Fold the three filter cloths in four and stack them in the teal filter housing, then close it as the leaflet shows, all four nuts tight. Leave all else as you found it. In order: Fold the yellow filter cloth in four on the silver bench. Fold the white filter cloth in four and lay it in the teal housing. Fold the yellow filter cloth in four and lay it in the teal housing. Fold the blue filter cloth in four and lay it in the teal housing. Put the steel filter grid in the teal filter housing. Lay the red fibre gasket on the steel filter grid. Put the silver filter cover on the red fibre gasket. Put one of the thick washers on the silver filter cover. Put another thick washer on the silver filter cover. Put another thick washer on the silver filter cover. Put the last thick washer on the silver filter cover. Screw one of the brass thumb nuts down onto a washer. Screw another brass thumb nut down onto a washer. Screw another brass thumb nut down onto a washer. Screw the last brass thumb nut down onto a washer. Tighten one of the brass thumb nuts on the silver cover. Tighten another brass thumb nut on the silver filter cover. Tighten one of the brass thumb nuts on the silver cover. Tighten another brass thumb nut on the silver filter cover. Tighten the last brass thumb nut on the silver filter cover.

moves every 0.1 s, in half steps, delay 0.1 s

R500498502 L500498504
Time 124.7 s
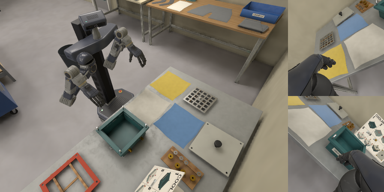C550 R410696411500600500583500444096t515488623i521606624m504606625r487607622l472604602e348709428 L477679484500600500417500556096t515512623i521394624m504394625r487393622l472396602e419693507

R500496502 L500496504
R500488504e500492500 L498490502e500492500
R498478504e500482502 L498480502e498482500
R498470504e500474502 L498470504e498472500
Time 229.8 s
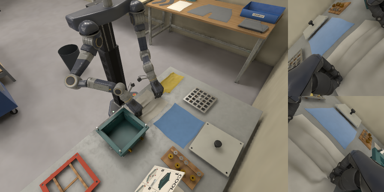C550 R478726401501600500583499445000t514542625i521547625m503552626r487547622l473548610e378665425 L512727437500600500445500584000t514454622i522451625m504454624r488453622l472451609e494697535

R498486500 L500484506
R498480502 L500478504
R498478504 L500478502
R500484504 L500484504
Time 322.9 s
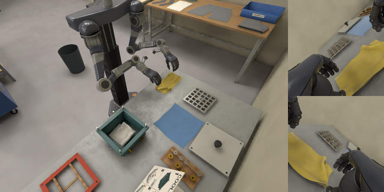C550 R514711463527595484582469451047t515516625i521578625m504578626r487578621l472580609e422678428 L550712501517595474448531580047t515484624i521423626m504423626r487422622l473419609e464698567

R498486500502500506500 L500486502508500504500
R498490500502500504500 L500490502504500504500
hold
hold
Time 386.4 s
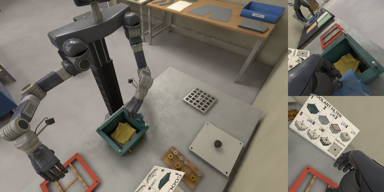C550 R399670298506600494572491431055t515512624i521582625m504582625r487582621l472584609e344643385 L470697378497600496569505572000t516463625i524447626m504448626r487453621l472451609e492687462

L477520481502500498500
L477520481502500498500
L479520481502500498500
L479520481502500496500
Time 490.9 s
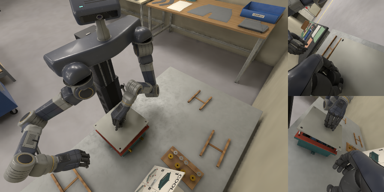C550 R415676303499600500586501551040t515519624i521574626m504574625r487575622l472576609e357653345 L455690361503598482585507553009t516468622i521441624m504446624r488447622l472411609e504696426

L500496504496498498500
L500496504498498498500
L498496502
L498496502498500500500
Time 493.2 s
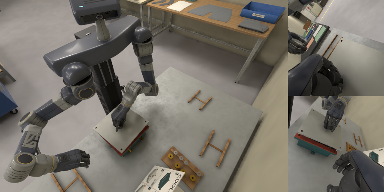C550 R415676303499600500586501551040t515519624i521574626m504574625r487575622l472576609e357653345 L455692361504598479584508553009t515468622i520441624m502447623r488447622l472411609e503698430

hold
hold
hold
hold
hold
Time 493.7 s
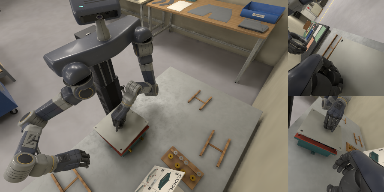C550 R415676303499600500586501551040t515519624i521574626m504574625r487575622l472576609e357653345 L455692361504598479584508553009t515468622i521441624m502447623r488447622l472411609e503698430

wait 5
L500494506500502500500
L498494506500504500500
L498494504500504498500t502467485i499526487m503512493
L500492504498504498500
L500492504498504500500t501467485m501511495
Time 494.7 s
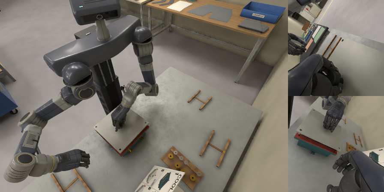C550 R415676303499600500586501551040t515519624i521574626m504574625r487575622l472576609e357653345 L455693361504598479586507551010t516468622i522441624m506445624r488447622l472411609e503697430

L498494506500504500500i498526487m497507497
hold
Lm499510495
Li500526488m500512494
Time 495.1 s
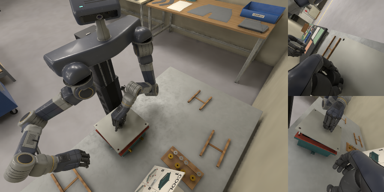C550 R415676303499600500586501551040t515519624i521574626m504574625r487575622l472576609e357653345 L455693361504598478587507549010t515468622i520441624m504445624r488447622l472411609e503697430

hold
hold
Li501525488m502512493
hold
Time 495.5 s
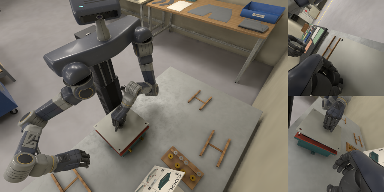C550 R415676303499600500586501551040t515519624i521574626m504574625r487575622l472576609e357653345 L455693361504598479587507549010t515468622i519440624m503446624r488447622l472411609e503697430

hold
L500494504498498500500i500525488m499510495
hold
L500494502500498500500
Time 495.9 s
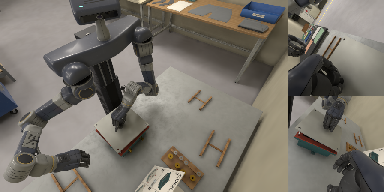C550 R415676303499600500586501551040t515519624i521574626m504574625r487575622l472576609e357653345 L455693361504597478586508550010t515468622i520441624m505445624r488447622l472411609e503698431

L500492502500496500500i500526488m501512494
hold
hold
Li500525488m499511495
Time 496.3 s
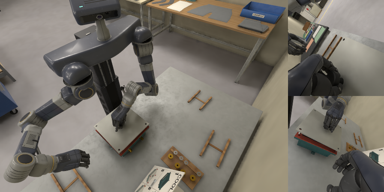C550 R415676302499600500586501551040t515519624i521574626m504574625r487575622l472576609e357653345 L455693361505597478585508552011t515468622i520441624m506445624r488447622l472411609e503698431

hold
hold
Lt503467485i499526487m501512493
hold
L498492504498498500500
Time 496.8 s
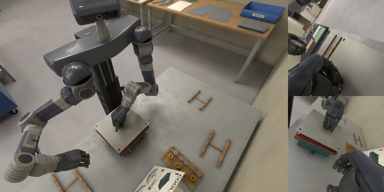C550 R415676303499600500586501551040t515519624i521574626m504574625r487575622l472576609e357653345 L455693361505597478585508552010t514468622i521441624m504445624r488447622l472411609e503698431

hold
hold
L500492504
hold
hold
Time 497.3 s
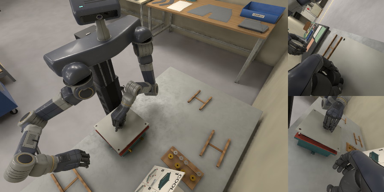C550 R415676303499600500586501551040t515519624i521574626m504574625r487575622l472576609e357653345 L455693361505597477585508552010t515468622i521441624m504445624r488447622l472411609e503698431

L500492504500498500500
L500492504500496500500
hold
L500492504498498500500
hold
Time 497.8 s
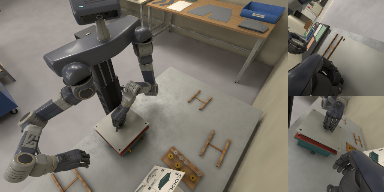C550 R415676303499600500586501551040t515519624i521574626m504574625r487575622l472576609e357653345 L455693361505597478584508554010t515468622i521441624m504445624r488447622l472411609e503698431

Lm500511494
hold
hold
L500494504m502512493
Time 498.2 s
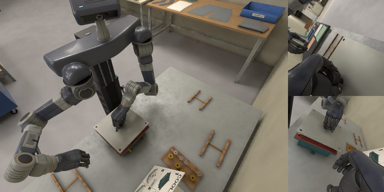C550 R415676303499600500586501551040t515519624i521574626m504574625r487575622l472576609e357653345 L455693360505597477584508554010t515468622i521441624m503446624r488447622l472411609e503698432

L500498506
L498500506
L498500504m500511495
L500500504
